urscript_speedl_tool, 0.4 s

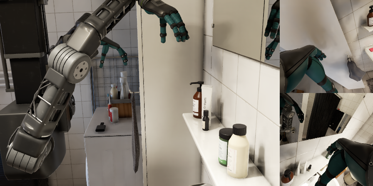R 107 64 949, 24 97 1, 51 -12 -85, 96, tips 15 -12 123, 21 106 124, 4 106 125, -13 107 122. L -133 199 1340, 4 100 -2, -95 3 -30, 96, tips 15 12 123, 21 -106 124, 4 -106 125, -13 -107 122. Base. Camera 1523, -1 25 97, 100 4 0

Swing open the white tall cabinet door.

speedl(in_tool([0.000, 0.000, 0.000, 0.00, 0.00, 0.00]), a=5) # right
rq_move(0) # right
set_thumb([0.000, 0.000, 0.000]) # right
set_index([0.000, 0.000, 0.000]) # right
set_middle([0.000, 0.000, 0.000]) # right
set_ring([0.000, 0.000, 0.000]) # right
speedl(in_tool([0.000, 0.000, 0.000, 0.00, 0.00, 0.00]), a=5) # left
rq_move(0) # left
set_thumb([0.000, 0.000, 0.000]) # left
set_index([0.000, 0.000, 0.000]) # left
set_middle([0.000, 0.000, 0.000]) # left
set_ring([0.000, 0.000, 0.000]) # left
set_base([-0.007, -0.237, 0.173])
